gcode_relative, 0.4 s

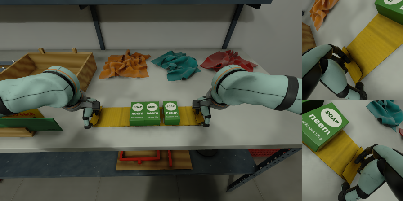R 554 -172 16, -24 0 -97, 97 1 -24, 31, tips 13 9 91, 13 69 92, 5 36 63. L 548 196 17, -24 -1 -97, -97 -2 24, 31, tips 13 -9 91, 13 -69 91, 5 -37 63. Base. Head 0 26. Camera 258 0 404, 71 0 -70, 0 -100 0

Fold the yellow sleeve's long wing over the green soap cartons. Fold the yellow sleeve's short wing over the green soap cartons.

T1 G91 G1 X-0.1 Y-26.6 Z5.6 A0.0 B0.0 C0.0 S31.4
T2 G91 G1 X-1.0 Y27.0 Z5.6 A0.0 B0.0 C-0.2 S31.1
T2 M100 (index) 0.3 1.2 -0.1
